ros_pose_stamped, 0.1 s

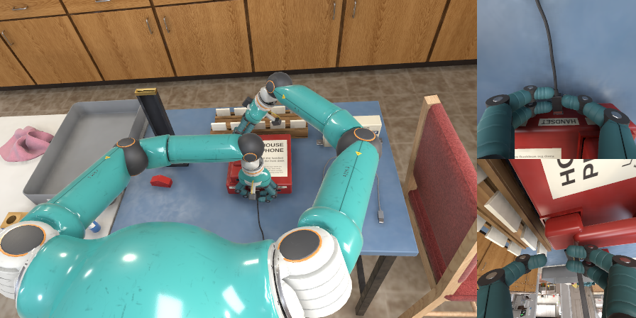R 642 -48 108, 14 57 -81, -98 21 -2, 26, tips 0 -22 129, 12 21 131, -12 20 131. L 429 -110 19, 1 0 -100, 7 100 0, 10, tips 0 15 130, 12 -11 130, -12 -13 131. Base. Camera -121 -212 880, 63 16 -76, 9 -99 -13
right_pose: {position: {x: 0.6416, y: -0.0482, z: 0.1080}, orientation: {x: -0.599, y: 0.738, z: 0.189, w: 0.245}}
right_gripper: {position: 0.0256}
right_thumb: {thumb_x: 0.0000, thumb_y: -0.0218, thumb_z: 0.1293}
right_index: {index_x: 0.0115, index_y: 0.0214, index_z: 0.1306}
right_middle: {middle_x: -0.0115, middle_y: 0.0204, middle_z: 0.1306}
left_pose: {position: {x: 0.4293, y: -0.1097, z: 0.0193}, orientation: {x: 0.035, y: 0.999, z: 0.001, w: 0.003}}
left_gripper: {position: 0.0102}
left_thumb: {thumb_x: 0.0000, thumb_y: 0.0153, thumb_z: 0.1296}
left_index: {index_x: 0.0115, index_y: -0.0113, index_z: 0.1296}
left_middle: {middle_x: -0.0115, middle_y: -0.0127, middle_z: 0.1309}
base: {forward: 0.0000, left: 0.0000, turn_left: 0.000}

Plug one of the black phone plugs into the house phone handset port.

right_pose: {position: {x: 0.6363, y: -0.0476, z: 0.0962}, orientation: {x: -0.601, y: 0.738, z: 0.189, w: 0.242}}
right_gripper: {position: 0.0351}
right_thumb: {thumb_x: 0.0000, thumb_y: -0.0225, thumb_z: 0.1295}
right_index: {index_x: 0.0115, index_y: 0.0404, index_z: 0.1376}
right_middle: {middle_x: -0.0115, middle_y: 0.0202, middle_z: 0.1307}
left_pose: {position: {x: 0.4306, y: -0.1100, z: 0.0188}, orientation: {x: 0.035, y: 0.999, z: 0.002, w: 0.003}}
left_gripper: {position: 0.0170}
left_thumb: {thumb_x: 0.0000, thumb_y: 0.0167, thumb_z: 0.1297}
left_index: {index_x: 0.0115, index_y: -0.0166, index_z: 0.1309}
left_middle: {middle_x: -0.0115, middle_y: -0.0163, middle_z: 0.1309}
base: {forward: 0.0001, left: 0.0000, turn_left: 0.000}
